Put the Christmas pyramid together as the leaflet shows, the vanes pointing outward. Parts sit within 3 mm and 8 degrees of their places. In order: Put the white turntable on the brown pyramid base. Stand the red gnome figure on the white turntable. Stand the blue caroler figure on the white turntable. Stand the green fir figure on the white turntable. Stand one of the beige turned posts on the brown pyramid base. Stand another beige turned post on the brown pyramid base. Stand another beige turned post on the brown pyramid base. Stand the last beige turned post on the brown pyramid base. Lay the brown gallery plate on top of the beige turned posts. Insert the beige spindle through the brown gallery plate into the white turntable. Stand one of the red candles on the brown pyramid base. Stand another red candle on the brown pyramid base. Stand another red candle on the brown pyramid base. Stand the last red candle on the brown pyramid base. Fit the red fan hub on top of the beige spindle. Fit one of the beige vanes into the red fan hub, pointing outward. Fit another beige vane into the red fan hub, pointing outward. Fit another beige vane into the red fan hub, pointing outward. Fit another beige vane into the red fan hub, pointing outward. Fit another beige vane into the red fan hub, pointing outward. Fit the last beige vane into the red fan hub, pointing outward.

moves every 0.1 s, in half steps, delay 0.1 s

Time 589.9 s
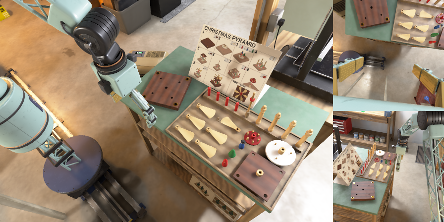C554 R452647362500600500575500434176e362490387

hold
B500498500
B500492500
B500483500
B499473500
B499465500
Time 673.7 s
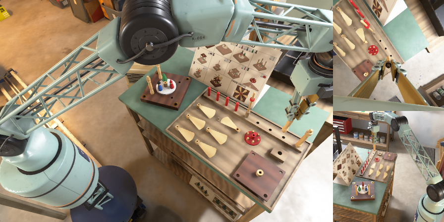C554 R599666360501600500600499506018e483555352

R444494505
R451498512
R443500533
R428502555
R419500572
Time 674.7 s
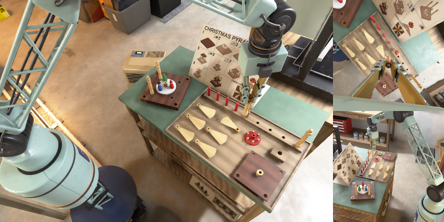C554 R562664383502600500600498506018e458523364

R422502584
R422502584
R424502582
R424502584
R422502584
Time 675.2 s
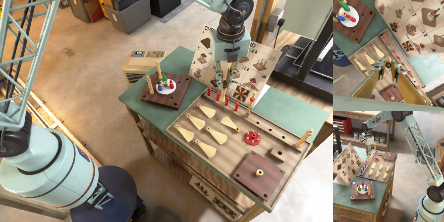C554 R541664405502600499600498506018e446514376

R424504584
R424502584
R424502584
R424502584
R424502584
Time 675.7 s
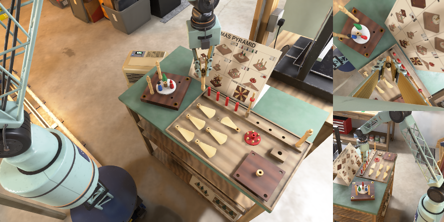C554 R518665430501600499600499506018e433508390

R424506584
R424510584
R428520581
R433532575
R451546556
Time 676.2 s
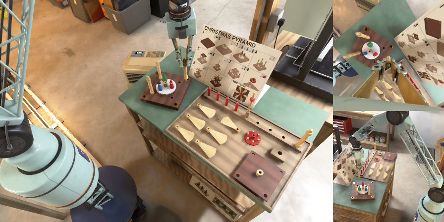C554 R500667450501600499600499506018e425507400

R468552536
R487544515
R496530504
R500514498
hold
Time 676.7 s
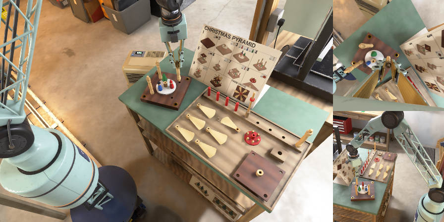C554 R492678458500600500600500506018e426511407

hold
hold
R500504502
R500508502
R500510502
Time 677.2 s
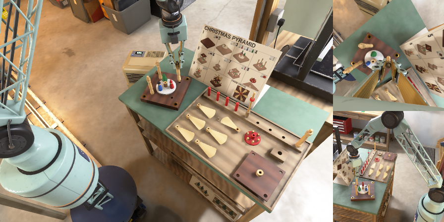C554 R492679458500600500600500506018e426511407

R500510500
R500508500
R500510500
R500510500
R500510500
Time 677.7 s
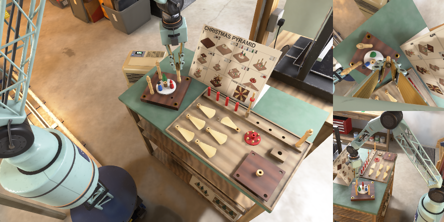C554 R492682458500600500600500506018e427512408

R502510500
R502510500
R500510500
R500506500
R500504500
